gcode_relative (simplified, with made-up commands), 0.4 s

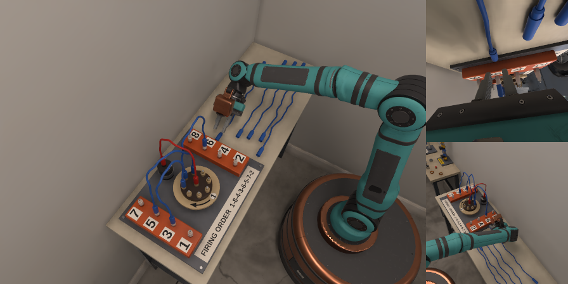R 696 -147 62, 25 72 -64, -95 33 0, 24. Camera 625 523 1014, 8 -53 -84, -98 -17 2

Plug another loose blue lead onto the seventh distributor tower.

G91 G1 X0.3 Y5.0 Z-24.8 A-0.5 B0.2 C-1.6 S23.6
